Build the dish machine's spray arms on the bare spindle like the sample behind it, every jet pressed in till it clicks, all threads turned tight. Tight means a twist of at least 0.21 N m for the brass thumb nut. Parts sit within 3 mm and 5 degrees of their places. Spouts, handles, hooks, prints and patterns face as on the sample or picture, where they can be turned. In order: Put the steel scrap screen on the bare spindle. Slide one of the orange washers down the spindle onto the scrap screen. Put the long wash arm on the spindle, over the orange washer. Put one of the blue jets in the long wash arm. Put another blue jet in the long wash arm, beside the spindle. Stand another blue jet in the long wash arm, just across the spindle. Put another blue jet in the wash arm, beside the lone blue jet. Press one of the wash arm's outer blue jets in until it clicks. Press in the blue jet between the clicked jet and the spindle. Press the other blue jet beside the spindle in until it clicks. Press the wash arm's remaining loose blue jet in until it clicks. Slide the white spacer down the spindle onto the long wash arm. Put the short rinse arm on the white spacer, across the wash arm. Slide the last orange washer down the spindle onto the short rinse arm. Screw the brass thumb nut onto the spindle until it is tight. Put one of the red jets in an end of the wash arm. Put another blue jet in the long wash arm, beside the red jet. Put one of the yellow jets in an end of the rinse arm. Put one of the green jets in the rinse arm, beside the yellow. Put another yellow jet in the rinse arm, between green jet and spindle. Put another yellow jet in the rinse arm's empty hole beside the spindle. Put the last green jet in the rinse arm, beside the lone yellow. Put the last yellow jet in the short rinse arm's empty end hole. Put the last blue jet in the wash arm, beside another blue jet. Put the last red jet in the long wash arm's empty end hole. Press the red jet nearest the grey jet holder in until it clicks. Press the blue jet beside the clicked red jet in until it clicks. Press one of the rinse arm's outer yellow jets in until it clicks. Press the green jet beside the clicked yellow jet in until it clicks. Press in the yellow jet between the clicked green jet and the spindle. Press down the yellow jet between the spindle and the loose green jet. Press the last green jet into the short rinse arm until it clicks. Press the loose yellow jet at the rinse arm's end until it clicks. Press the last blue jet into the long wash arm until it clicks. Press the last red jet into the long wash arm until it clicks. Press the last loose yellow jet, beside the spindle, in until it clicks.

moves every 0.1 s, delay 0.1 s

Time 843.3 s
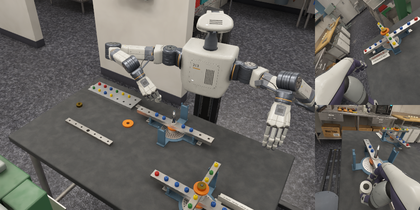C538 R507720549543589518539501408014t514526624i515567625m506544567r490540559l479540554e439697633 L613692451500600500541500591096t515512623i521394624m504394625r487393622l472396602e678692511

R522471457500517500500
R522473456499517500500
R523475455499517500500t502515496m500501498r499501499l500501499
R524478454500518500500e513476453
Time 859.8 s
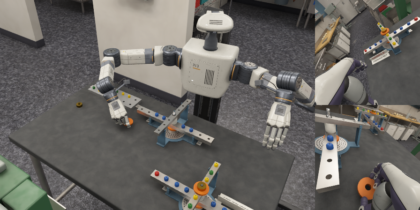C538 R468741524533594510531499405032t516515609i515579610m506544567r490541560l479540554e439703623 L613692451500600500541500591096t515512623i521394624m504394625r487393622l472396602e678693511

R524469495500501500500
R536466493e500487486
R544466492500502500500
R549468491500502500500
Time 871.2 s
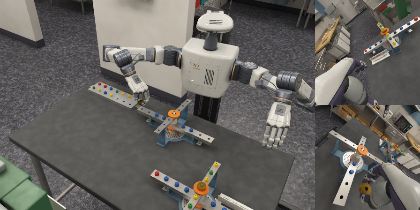C538 R488708526500600501573501431022t515526624i524563625m506565625r490542556l478542551e440690610 L613692451500600500541500591096t515512623i521394624m504394625r487393622l472396602e678692511

R560489480500491500500e518485454
R560492479500491499500e521489453
R557496479499491500500e524491454
R547504483499493500500e521496463
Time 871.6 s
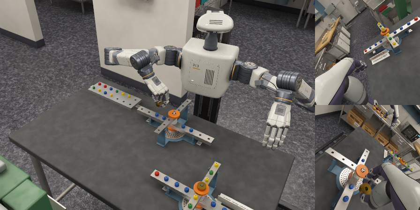C538 R511704517499600501581501441022t515526624i524563625m506565625r490542556l478542551e446685591 L613692451500600500541500591096t515512623i521394624m504394625r487393622l472396602e678692511

R535510488500494500500e515499475
R518510494500497499500
R507505498
hold
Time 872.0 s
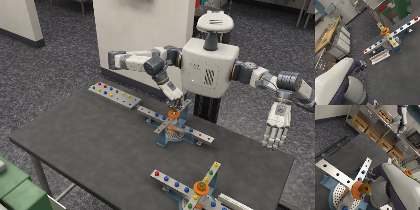C538 R525707512499600501585501447022t515526624i524563625m506565625r490542556l478542551e453684580 L613692451500600500541500591096t515512623i521394624m504394625r487393622l472396602e678693511

hold
hold
R500502499t500519494r500501500
R500504499499500499500
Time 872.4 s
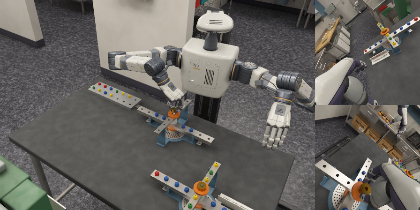C538 R525707512500600500585500447022t515526624i524563625m506565625r490542556l478542551e452684580 L613692451500600500541500591096t515512623i521394624m504394625r487393622l472396602e678693511

R500508499
R500509500
R500507500
R500503500500501500500
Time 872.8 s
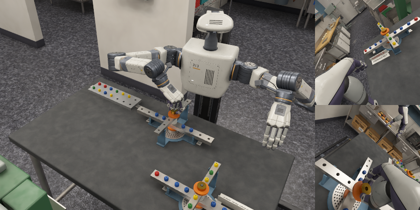C538 R525710511501600499585499447022t515527624i524563625m506565625r490543556l478542551e452685580 L613692451500600500541500591096t515512623i521394624m504394625r487393622l472396602e678693511

R500501500500507500500
R500500500500513500500
R500500500500517500500
R500500499500518500500
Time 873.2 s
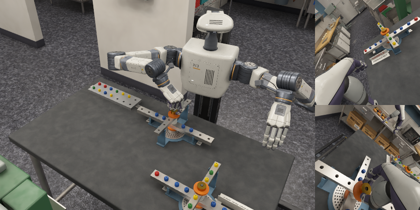C538 R526710511500600499579499439022t514527624i524563625m506565625r490543556l478542551e451685582 L613692451500600500541500591096t515512623i521394624m504394625r487393622l472396602e678693511

R499500499500519500500
R499500500500519500500
R499500500500519500500
R499500500500518500500e500487505
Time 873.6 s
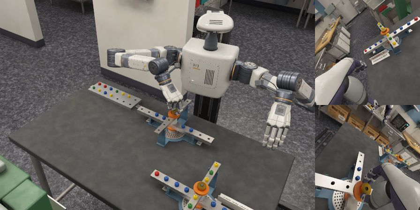C538 R526710511501600499562499422022t514527624i524563625m506565625r490543556l478542551e451682584 L613692451500600500541500591096t515512623i521394624m504394625r487393622l472396602e678693511

R499500500500518500500
R499500500500518500500
R500500500500518500500t502518495i498491497m500489496
R499500500500518500500
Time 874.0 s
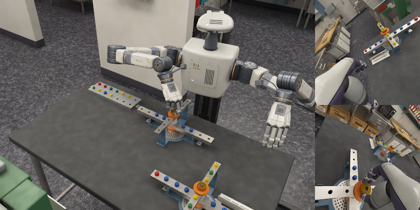C538 R526710511501600499542499409022t514527624i524563625m506565625r490543556l478542551e451678585 L613692451500600500541500591096t515512623i521394624m504394625r487393622l472396602e678692511

R499500500500518500500
R499500501500519501500
R500500501500519501500
R500500501500519500500
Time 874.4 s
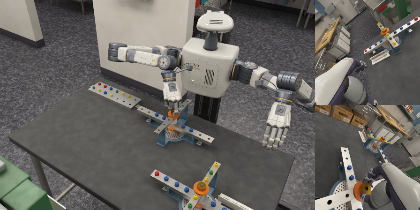C538 R526710511500600499519499402022t515527624i524563625m506565625r490543556l478542551e453674584 L613692451500600500541500591096t515512623i521394624m504394625r487393622l472396602e678692511

R499500501500518500500e509487495
R499500501500517500500
R500500501500512501500
hold
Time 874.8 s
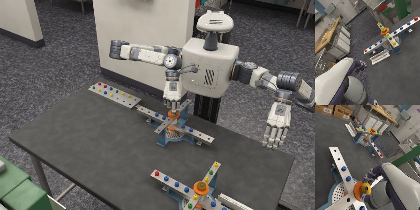C538 R526710511500600498496498400022t515527624i524563625m506565626r490543556l478542551e456670582 L613692451500600500541500591096t515512623i521394624m504394625r487393622l472396602e678692511

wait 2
Rt501509498i499495499m500494498
R499499501t499500500i500499500m500499500
R499499498499499500500t500498500i500502500m500502500
R499498495497499500500t500496500i500504500m500504500
R499498492495499500500t500490500i500512500m500511500r500499502l500499501
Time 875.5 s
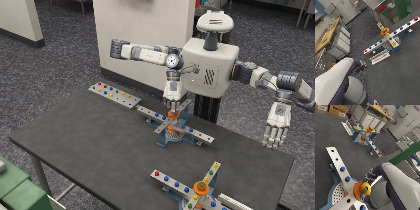C538 R525710511499600498493498400025t515525624i524564626m507567626r490543556l478542551e457669581 L613692451500600500541500591096t515512623i521394624m504394625r487393622l472396602e678692511

R499498491494500500500t500478500i500523500m500521500r500500504l500500503
R499499491494500500500t500468498i500528500m500526500r500499504l500499503
R500499491495499500500l501498506
R507499487497496500500t500491499m500510499r500497504
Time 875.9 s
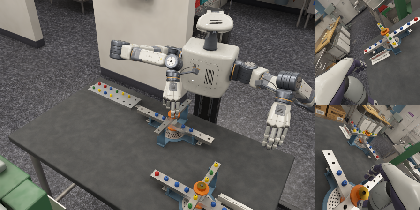C538 R525709508499600491494491401068t515503625i524586626m507587626r490543559l478541553e456669581 L613692451500600500541500591096t515512623i521394624m504394625r487393622l472396602e678692511

R514500481498492500500t500503500r500498504l500500503
R516500479499489500500t500506501r500499504l500500502
R512501481500488500500t500504501
R505500483500489500500t500506501r500500502
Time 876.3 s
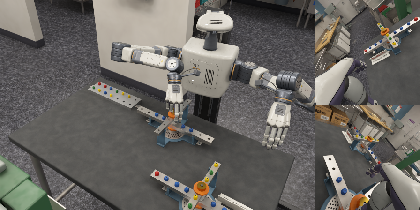C538 R529709502500599488502488401089t515492623i524596626m507596625r490540564l478540558e458671578 L613692451500600500541500591096t515512623i521394624m504394625r487393622l472396602e678692511

R498500484500489500500t497508502l501500501e499505499
R491500487500488500500t496509502
R486501492500488500500t492508501
R484501501500488500500t488505500
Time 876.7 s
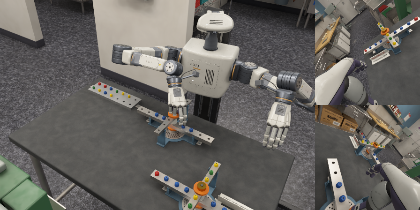C538 R530709496501599488517488402085t524496625i524596626m507597625r490540566l479539559e459673576 L613692451500600500541500591096t515512623i521394624m504394625r487393622l472396602e678693511

R485501508500488500500t487499499
R491501516500488500500t490494499
R497501520500488500500t494490499
R506501521500488500500t499489499
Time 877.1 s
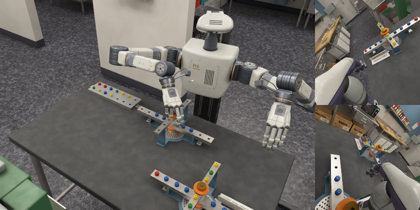C538 R525709497503599489531488406075t510506625i524596626m507597625r490540566l479539560e454676580 L612692451500600500541500591096t515512623i521394624m504394625r487393622l472396602e677693511

R512500517500488500500t502492499
R518500512500488500500t505495499
R520500507500488500500t506498500
R521500500500488499500t507501500e507500489
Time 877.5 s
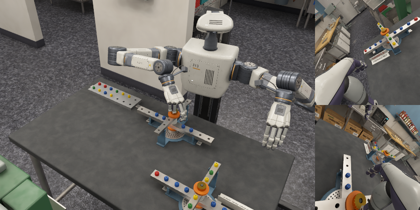C538 R529709504505599489545488411088t508493623i524596626m507597625r490540566l479539560e452679582 L612692451500600500541500591096t515512623i521394624m504394625r487393622l472396602e677693511

R519500494500489499500t506504501
R514500488500489500500t505507501
R508501484500489500500t501508501
R499501484500488500500t498508501
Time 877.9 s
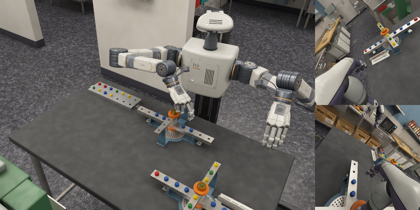C538 R536709503507599490558488419090t519491623i524596626m507597625r490540566l479539560e455679578 L612692451500600500541500591096t515512623i521394624m504394625r487393622l472396602e678692511

R492501487500488500500t494507501
R485500493500488500500t490504501
R482501499500488500500t488499500
R483502508500488500500t489494499
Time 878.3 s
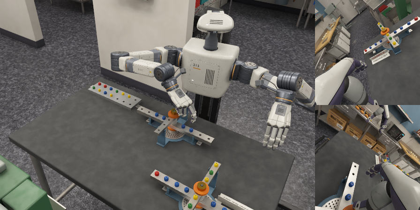C538 R536709499508599491569488429076t521505625i524596626m507597625r490540566l479539560e456683575 L613692451500600500541500591096t515512623i521394624m504394625r487393622l472396602e678692511

R487502515500488500500t492489499
R493501521500489500500t497486498
R500500522500489500500t502487499
R508501521501489500500t506490499
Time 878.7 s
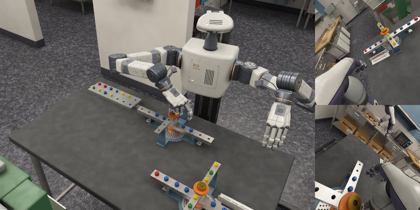C538 R531709503509599492579488440080t506501624i524596626m507597625r490540566l479539560e453687578 L612692451500600500541500591096t515512623i521394624m504394625r487393622l472396602e678692511

R515500517501488500500t508495500e502500497
R518501510500488500500t506499500
R519500503500489500500t505503501
R516501496500489500500t503505501
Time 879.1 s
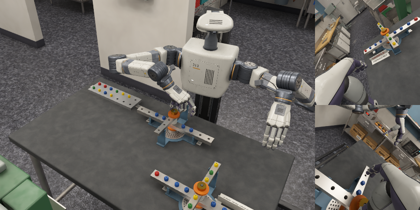C538 R536710510510599494587488453092t514490623i524596626m507597625r490540566l479539560e454687577 L612692451500600500541500591096t515512623i521394624m504394625r487393622l472396602e678692511

R514500491500489500500t501508502
R507500487500488500500t498510502
R500500485500488500500t494510502
R492501486500488500500t489510501
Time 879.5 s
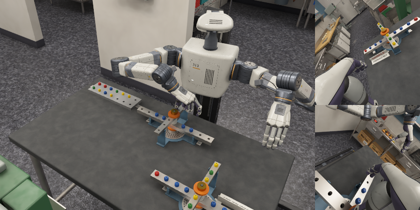C538 R541710508511599496593488466091t526491623i524596626m507597625r490540566l479540560e458689571 L613692451500600500541500591096t515512623i521394624m504394625r487393622l472396602e678692511

R485502489500488500500t487505501
R481502497500488500500t484498499
R480502506500488500500t487491498
R483501515500488500500t491487498
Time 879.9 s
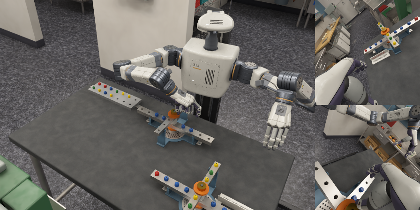C538 R538709505512599498597488480071t516510625i524596626m507597625r490540566l479540560e460691568 L613692451500600500541500591096t515512623i521394624m504394625r487393622l472396602e678692511

R488501520500488500500t499485498
R496501522500488500500t504487499e494501507
R503501522500489501500t509491500e498500502 Le502498502
R510500519500489501500t511497501e502499498
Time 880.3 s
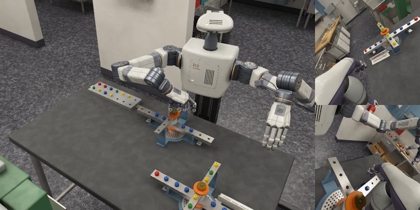C538 R533710511512599499599488496087t504494622i524596626m507597625r490540566l479540560e458693570 L612692451500600500541500591096t515512623i521394624m504394625r487393622l472396602e678693511

R515499513500489500500t509502501
R517500505501489500500t507506502
R516500498501489500500t503507502
R512501492500488500500t499508502
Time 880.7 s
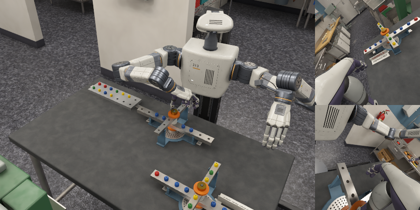C538 R538710517511599501599489510092t519489623i524596626m507597625r490540566l479540560e460693568 L612692451500600500541500591096t515512623i521394624m504394625r487393622l472396602e678692511

R507501488500488500500t494510502
R500501485500488500500t490508501
R493501485500488499500t488504501
R485502489500488499500t485497499
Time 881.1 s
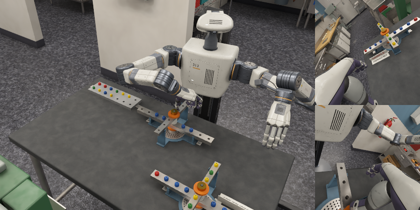C538 R541710514511599503596489524078t527503625i524596626m507597625r490540566l479540560e466694562 L613692452500600500541500591096t515512623i521394624m504394625r487393622l472396602e678692511

R478502494500488500500t485490498
R471502500500488500500t489485497
R469501504500489500500t496483497e494499505
R477501504500493500500t502486498
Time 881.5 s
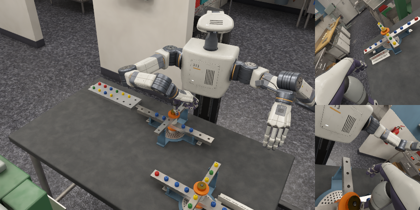C538 R535710512511599505591488539077t507505624i524596626m507597625r490540566l479540560e468694560 L613692451500600500541500591096t515512623i521394624m504394625r487393622l472396602e678692511

Rt506495500
Rt507502502
Rt506504502
R500500500
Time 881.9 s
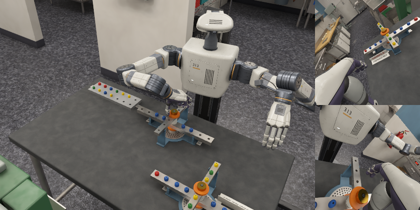C538 R529710513511599505589488545088t512493623i524596626m507597625r490540566l479540560e467694561 L613692451500600500541500591096t515512623i521394624m504394625r487393622l472396602e678692511

R502500506
R507500516
R512500522
R515500520t500501500
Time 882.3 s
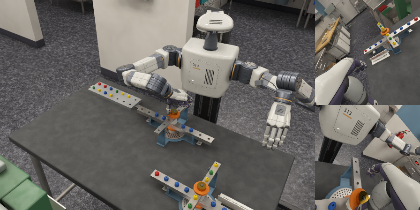C538 R530710516511599505589488544085t515496625i524596626m507597625r490540566l479540560e466694562 L613692451500600500541500591096t515512623i521394624m504394625r487393622l472396602e678692511

R517500513
R520500505t500507501
R520500496t498508501
R517500488500499500500t495508501e513495490
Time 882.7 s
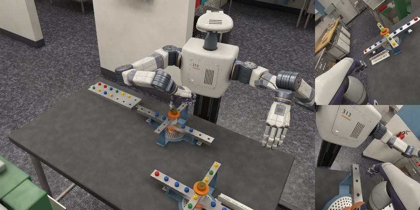C538 R536710521510599506589488544089t519492624i524596626m507597625r490540566l479540560e465695563 L612692451500600500541500591096t515512623i521394624m504394625r487393622l472396602e678692511

R510500482t491505500
R501500479t489501500
R492500481t490496499
R484501486t494493499
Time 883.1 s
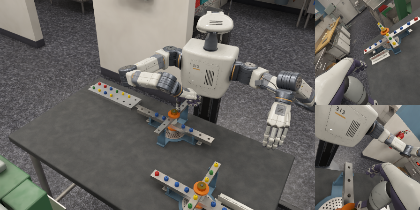C538 R540710516510599506589488545076t516505625i524596626m507597625r490540566l479540560e470694559 L613692451500600500541500591096t515512623i521394624m504394625r487393622l472396602e678692511

R480501494t497490499
R479501502t501489499
R483500510t505489499
R489500517t509492499
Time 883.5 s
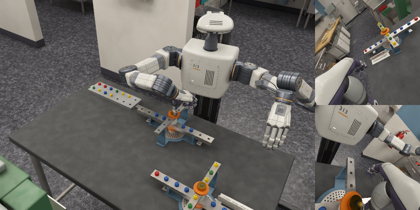C538 R535710513510599506588488545082t505500624i524596626m507597625r490540566l479540560e469694559 L613692451500600500541500591096t515512623i521394624m504394625r487393622l472396602e678692511

R499500520t511497500
R507500518t511502501e491499508
R515500512t506505501
R519500504t502506501
